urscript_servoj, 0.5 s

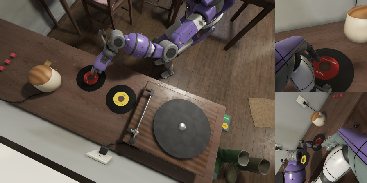R joints 88 48 -15 125 -91 77 -78, 474 -88 309, -7 96 -28, 93 -4 -37, 96, tips 15 -12 123, 21 106 124, 4 106 125, -13 107 122. L joints 88 19 -28 73 11 -77 74, 753 208 58, 37 -31 -88, -68 -73 -3, 38, tips 15 -11 118, 15 -83 120, 6 -44 74, -10 -41 65. Torso joints 304. Camera 698 635 728, -16 -29 -94, -92 38 4
servoj([1.5286, 0.8462, -0.2560, 2.1784, -1.5955, 1.3434, -1.3543]) # right
rq_move(0) # right
set_thumb([0.015, -0.012, 0.123]) # right
set_index([0.021, 0.106, 0.124]) # right
set_middle([0.004, 0.106, 0.125]) # right
set_ring([-0.013, 0.107, 0.122]) # right
servoj([1.5376, 0.3311, -0.4823, 1.2761, 0.1858, -1.3396, 1.2931]) # left
rq_move(155) # left
set_thumb([0.015, -0.011, 0.118]) # left
set_index([0.015, -0.083, 0.120]) # left
set_middle([0.006, -0.044, 0.074]) # left
set_ring([-0.010, -0.041, 0.065]) # left
set_torso([0.304])

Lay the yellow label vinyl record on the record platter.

servoj([1.5301, 0.8460, -0.2567, 2.1785, -1.5959, 1.3441, -1.3531]) # right
servoj([1.4007, 0.5302, -0.3724, 1.5287, 0.2283, -1.4906, 1.3546]) # left
rq_move(168) # left
set_thumb([0.015, -0.015, 0.116]) # left
set_index([0.016, -0.079, 0.117]) # left
set_middle([0.006, -0.044, 0.072]) # left
set_ring([-0.010, -0.041, 0.064]) # left
